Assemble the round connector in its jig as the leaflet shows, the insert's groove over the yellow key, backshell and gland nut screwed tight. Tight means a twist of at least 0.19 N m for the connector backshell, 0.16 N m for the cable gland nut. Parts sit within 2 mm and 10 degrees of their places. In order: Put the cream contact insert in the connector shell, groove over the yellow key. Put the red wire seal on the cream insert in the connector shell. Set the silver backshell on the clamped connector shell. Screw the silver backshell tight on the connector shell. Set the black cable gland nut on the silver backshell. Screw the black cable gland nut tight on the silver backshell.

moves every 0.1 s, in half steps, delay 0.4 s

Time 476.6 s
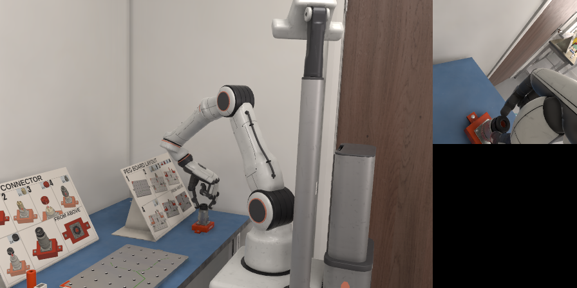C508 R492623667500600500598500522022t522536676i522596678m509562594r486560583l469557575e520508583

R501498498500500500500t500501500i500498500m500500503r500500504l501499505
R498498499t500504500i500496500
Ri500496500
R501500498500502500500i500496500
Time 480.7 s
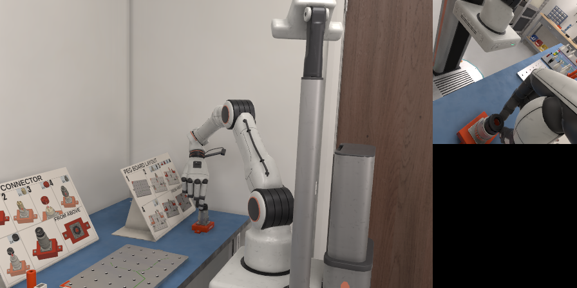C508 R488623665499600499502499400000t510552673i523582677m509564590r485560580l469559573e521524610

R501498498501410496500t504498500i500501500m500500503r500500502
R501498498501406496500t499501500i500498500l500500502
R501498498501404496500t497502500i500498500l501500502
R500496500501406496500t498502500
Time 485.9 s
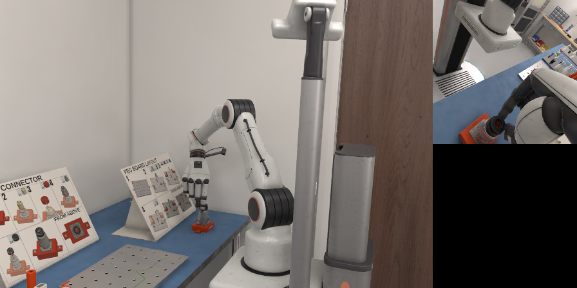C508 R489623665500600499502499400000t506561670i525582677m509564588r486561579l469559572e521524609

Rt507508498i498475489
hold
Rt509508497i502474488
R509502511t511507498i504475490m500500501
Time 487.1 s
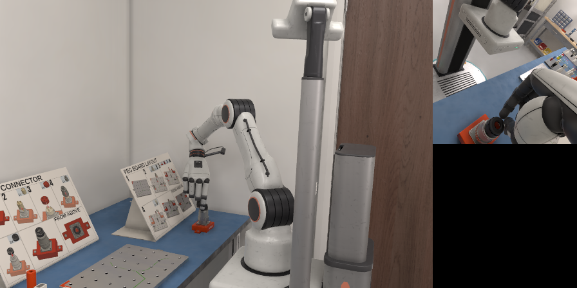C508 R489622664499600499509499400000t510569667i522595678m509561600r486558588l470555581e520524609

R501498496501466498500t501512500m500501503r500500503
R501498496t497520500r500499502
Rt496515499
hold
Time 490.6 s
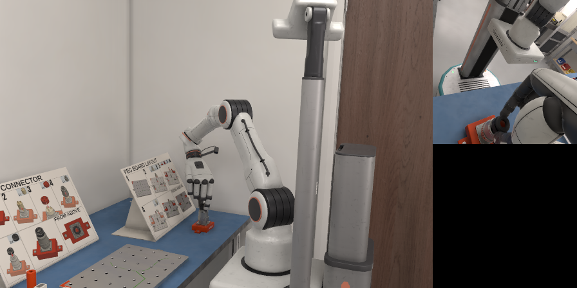C508 R491623666501600501532500405017t517538676i522589678m510564589r486560580l469560572e518524608

Rt500499500i500501500r500499500
Rt500499500i500501500
R501498498t500498500i499502500
R501496498t500498500i499502500
R501488498502502501500t501494500i499508500m500500503r500499502l500499502
R501470496508500502500t503490500i500513499m499498509r500496505l501497507
R505452491513500506500t503488500i500515499m499499506r500498508l501498505
R510448480522500510500t503493500m500497507l502497505
R515454471531500515500t502498500m500499508r500500504l501498504
R517458461532500518500r500500503l501498504
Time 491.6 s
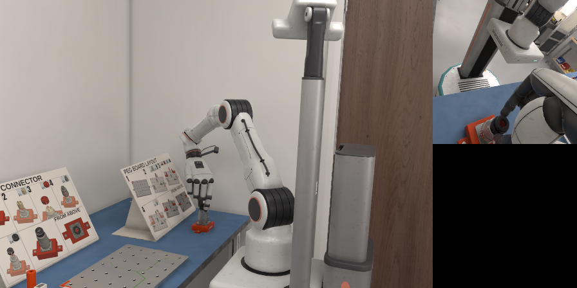C508 R491621666501600502531501405026t517533677i521596679m510564591r486559581l469559574e519522606

R519462454533498516500m500501504r500500503
R522470450531498515500m500500502r500500503l500500502
R522474450531500515500r500500503l500501502
R522472450531500515500
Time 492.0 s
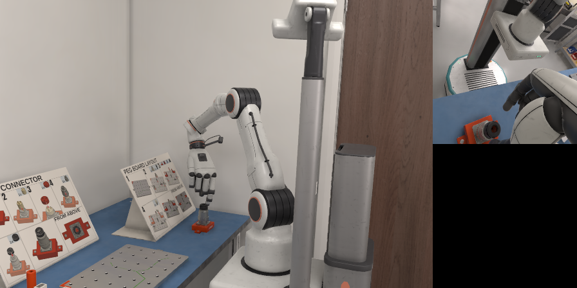C508 R492613664493598517531519407039t521524677i521608678m509561601r486557588l470555580e525512594

R522474450529498515500
R521478454523498513500
R518484459516500509500
R512492474507500504500
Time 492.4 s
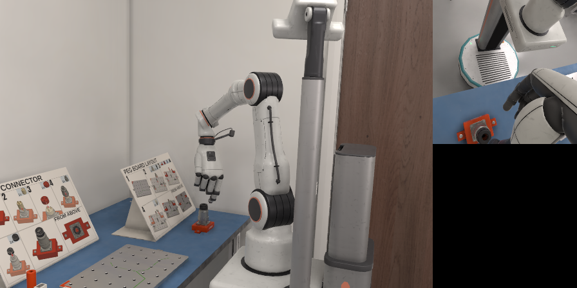C508 R496606655482589542527546415039t521525677i521608678m509562605r486556592l470555584e537501567

hold
R500500500
hold
hold
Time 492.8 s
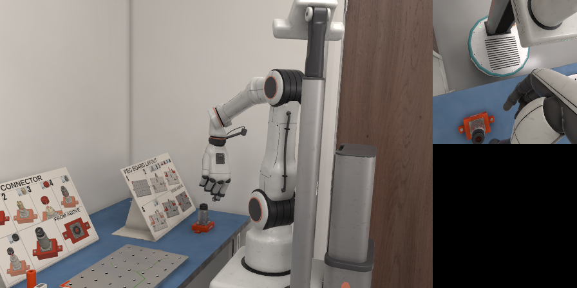C508 R501600645473576559521565427039t521525677i521608678m509561605r486557593l470555584e550500541

hold
R499500502
hold
R499498502
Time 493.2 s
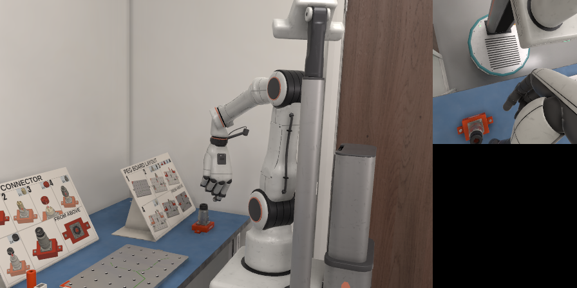C508 R501600645473576559522564426039t521525677i521608678m509561605r486557593l470555584e550500541

hold
hold
hold
R500500500
hold
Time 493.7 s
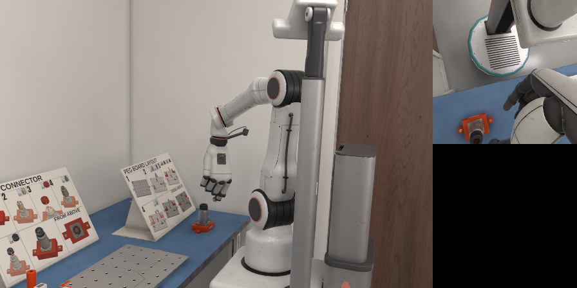C508 R501600645473577558522564426039t521525677i521608678m509561605r486557593l470555584e550500542

hold
hold
hold
hold
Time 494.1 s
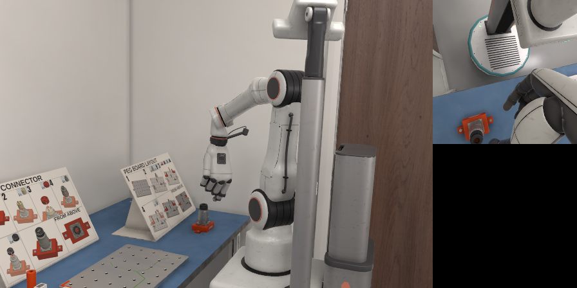C508 R501600645473577558522564426039t521525677i521608678m509561605r486557593l470555584e550500542

hold
hold
hold
hold
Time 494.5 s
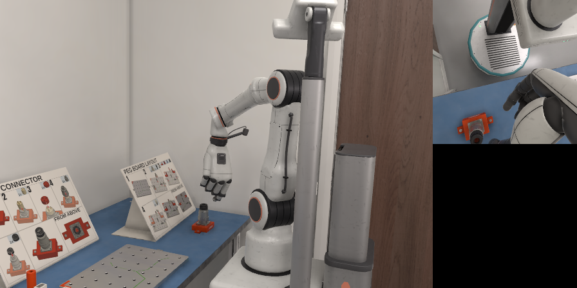C508 R501600645473577558522564426039t521525677i521608678m509561605r486557593l470555584e550500542

done
